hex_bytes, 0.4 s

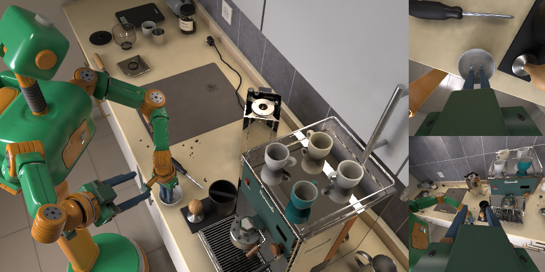R -147 777 482, 55 51 66, 60 30 -74, 44. L -125 1233 720, 0 100 0, 81 0 -59, 12. Camera 1262, 0 78 63, 100 0 0

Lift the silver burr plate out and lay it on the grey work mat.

8008008008008008007287FF80067D800800800D83
